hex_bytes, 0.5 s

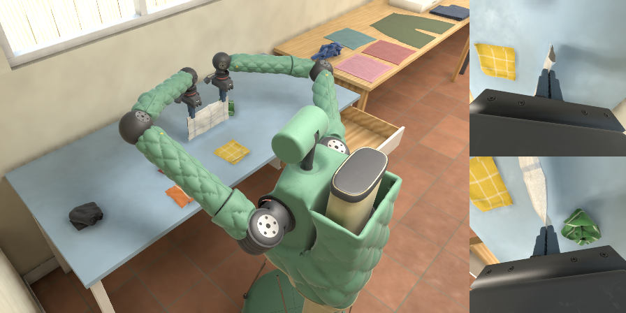R -70 1053 1647, 0 100 0, -70 0 72, 2. L -215 1055 1508, 1 100 0, -69 1 72, 2. Base. Camera 2031, -1 66 75, 100 1 0

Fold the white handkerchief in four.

9F4B2085A7F480581CFFF9F7B2F858800800800FFF800800800
